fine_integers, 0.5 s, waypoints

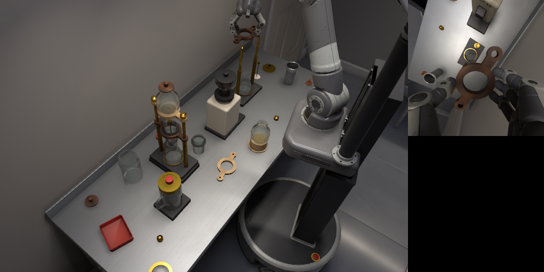R 510 -365 1170, 2 0 -100, 98 22 1, 84, tips 0 -55 176, 30 43 178, 0 51 178, -30 43 177. Base. Camera 123 1011 2064, 26 -59 -77, -91 -41 1
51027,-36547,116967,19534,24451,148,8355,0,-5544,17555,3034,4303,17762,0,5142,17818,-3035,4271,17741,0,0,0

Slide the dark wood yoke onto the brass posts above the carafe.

47471,-35951,116467,19538,24437,158,6981,0,-4387,17479,3034,3996,17752,0,3988,17721,-3034,4138,17753,4,0,0
